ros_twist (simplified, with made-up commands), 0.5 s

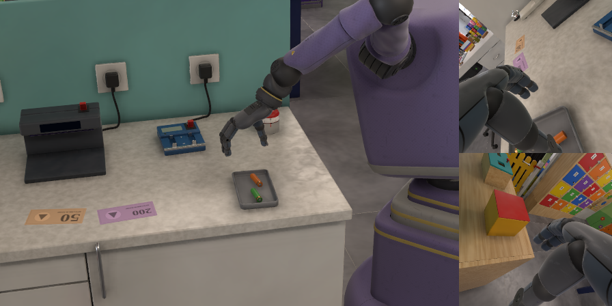R 480 31 323, 0 0 -100, 100 0 0, 83, tips 17 -11 104, 26 92 107, 7 92 107. L 305 605 95, 0 -1 -100, -57 -82 1, 81, tips 17 7 105, 26 -90 107, 7 -90 107. Camera -618 1952 915, 52 -72 -46, -82 -57 -3

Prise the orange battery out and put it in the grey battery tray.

right_twist: {linear: {x: 0.000, y: 0.001, z: 0.000}, angular: {x: 0.00, y: 0.00, z: 0.00}}
right_gripper: {position: 0.083}
right_thumb: {thumb_x: 0.000, thumb_y: 0.000, thumb_z: 0.000}
right_index: {index_x: 0.000, index_y: 0.000, index_z: 0.000}
right_middle: {middle_x: 0.000, middle_y: 0.000, middle_z: 0.000}
left_twist: {linear: {x: 0.102, y: -0.028, z: 0.094}, angular: {x: 0.00, y: 0.00, z: 0.00}}
left_gripper: {position: 0.083}
left_thumb: {thumb_x: 0.000, thumb_y: 0.000, thumb_z: 0.000}
left_index: {index_x: 0.000, index_y: 0.000, index_z: 0.000}
left_middle: {middle_x: 0.000, middle_y: 0.000, middle_z: 0.000}
